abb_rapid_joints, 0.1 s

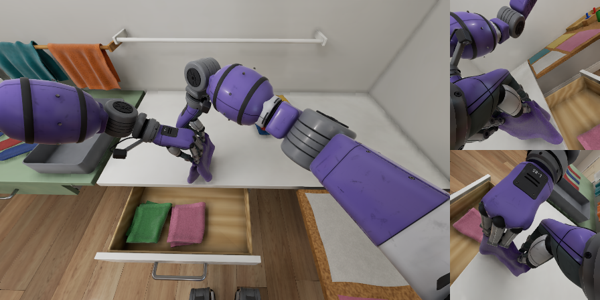R joints 87 0 -65 62 -112 84 145, 514 89 941, 0 -32 -95, 0 95 -32, 1, tips 17 35 125, 21 51 126, 4 49 127, -12 47 121. L joints 120 49 -132 101 -10 33 77, 430 93 942, 0 -32 -95, -1 95 -32, 0, tips 13 -37 124, 21 -52 126, 2 -50 127, -12 -47 122. Torso joints 474. Base. Head 0 52. Camera 140 0 1357, 62 0 -78, 0 -100 0
T_ROB_R: MoveAbsJ [87.4,-0.1,-65.3,61.6,-111.6,84.0,144.5], vmax, fine, tool0;
T_ROB_R: g_MoveTo 0.6;
T_ROB_R: Set_thumb [16.8,34.7,124.8];
T_ROB_R: Set_index [21.3,51.4,126.0];
T_ROB_R: Set_middle [4.3,49.2,126.7];
T_ROB_R: Set_ring [-12.3,47.1,121.5];
T_ROB_L: MoveAbsJ [120.0,49.2,-132.0,101.2,-10.3,32.5,76.5], vmax, fine, tool0;
T_ROB_L: g_MoveTo 0.0;
T_ROB_L: Set_thumb [12.8,-36.8,124.5];
T_ROB_L: Set_index [20.9,-51.5,125.9];
T_ROB_L: Set_middle [2.2,-50.3,127.1];
T_ROB_L: Set_ring [-12.2,-47.5,121.7];
Set_torso [474.2];
Set_base [0.0,0.0,0.0];
Set_head [0.0,51.7];

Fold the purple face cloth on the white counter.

T_ROB_R: MoveAbsJ [89.2,-2.9,-66.0,54.2,-110.5,82.4,140.8], vmax, fine, tool0;
T_ROB_R: g_MoveTo 0.0;
T_ROB_R: Set_thumb [20.1,75.1,103.4];
T_ROB_R: Set_index [18.3,24.7,112.1];
T_ROB_R: Set_middle [5.7,35.6,118.6];
T_ROB_L: MoveAbsJ [117.2,48.7,-129.0,96.9,-11.2,35.5,76.7], vmax, fine, tool0;
T_ROB_L: Set_thumb [20.4,-76.9,103.4];
T_ROB_L: Set_index [18.9,-27.3,113.8];
T_ROB_L: Set_middle [5.3,-35.0,118.6];
T_ROB_L: Set_ring [-12.2,-47.2,121.6];
Set_base [0.0,0.2,0.0];
Set_head [0.0,51.8];
